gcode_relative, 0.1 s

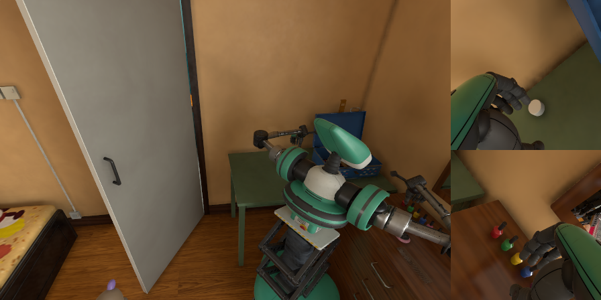R 489 -267 165, 6 -1 -100, 99 -13 7, 35, tips 15 21 124, 21 71 125, 4 72 125, -13 72 121, -28 74 110. L 521 491 131, 2 3 -100, -60 -80 -3, 53, tips 15 -13 124, 21 -80 125, 3 -82 125, -13 -82 122, -28 -84 109. Base. Camera -808 -403 1080, 49 68 -54, 80 -60 -3

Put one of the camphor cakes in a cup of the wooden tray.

T1 G91 G1 X0.0 Y0.0 Z0.0 A0.0 B0.0 C0.0 S35.7
T2 G91 G1 X2.6 Y18.4 Z-13.0 A-0.1 B0.1 C-0.9 S53.4
